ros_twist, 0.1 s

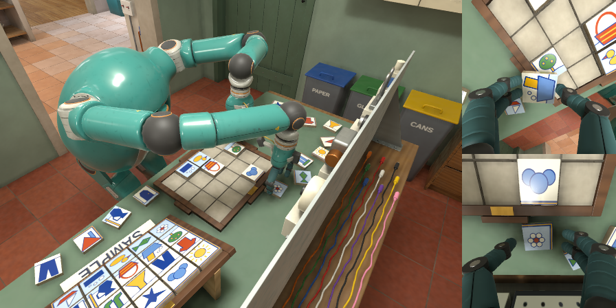R 632 -95 50, -1 0 -100, 20 98 0, 73, tips 0 -46 146, 12 45 147, -12 45 147. L 452 43 83, 0 1 -100, -80 -60 -1, 51, tips 0 34 145, 12 -34 147, -12 -34 147. Base. Camera 701 -652 657, -27 68 -68, 92 38 2

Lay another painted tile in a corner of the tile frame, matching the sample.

right_twist: {linear: {x: 0.000, y: 0.000, z: 0.000}, angular: {x: 0.00, y: 0.00, z: 0.00}}
right_gripper: {position: 0.074}
right_thumb: {thumb_x: 0.000, thumb_y: 0.000, thumb_z: 0.000}
right_index: {index_x: 0.000, index_y: 0.000, index_z: 0.000}
right_middle: {middle_x: 0.000, middle_y: 0.000, middle_z: 0.000}
left_twist: {linear: {x: -0.036, y: -0.179, z: -0.029}, angular: {x: 0.02, y: 0.00, z: -1.73}}
left_gripper: {position: 0.036}
left_thumb: {thumb_x: 0.000, thumb_y: 0.000, thumb_z: 0.000}
left_index: {index_x: 0.000, index_y: 0.000, index_z: 0.000}
left_middle: {middle_x: 0.000, middle_y: 0.000, middle_z: 0.000}
cmd_vel: {linear: {x: 0.000, y: 0.000}, angular: {z: 0.00}}
